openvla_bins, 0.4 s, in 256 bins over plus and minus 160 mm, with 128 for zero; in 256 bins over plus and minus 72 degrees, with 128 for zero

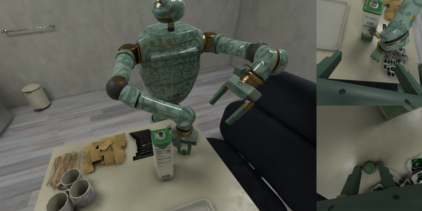R 122 214 754, 8 83 56, -95 -10 29, 35. L 222 17 566, -59 73 35, -18 -54 82, 110. Camera 633, -8 -82 -57

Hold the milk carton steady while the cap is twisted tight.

128 128 128 128 128 128 47 128 128 128 128 128 128 255
